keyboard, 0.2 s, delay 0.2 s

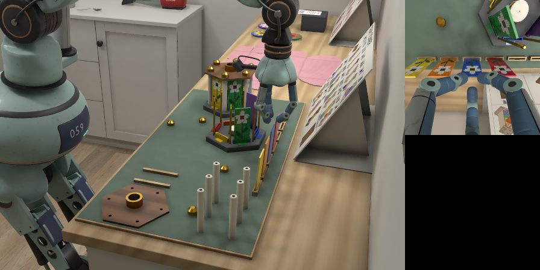R 167 496 1042, 0 100 0, 75 0 66, 18, tips 0 -17 146, 15 9 146, -15 8 147. Base. Camera 634, 0 46 89, 100 0 0

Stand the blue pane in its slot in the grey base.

> f10 s1
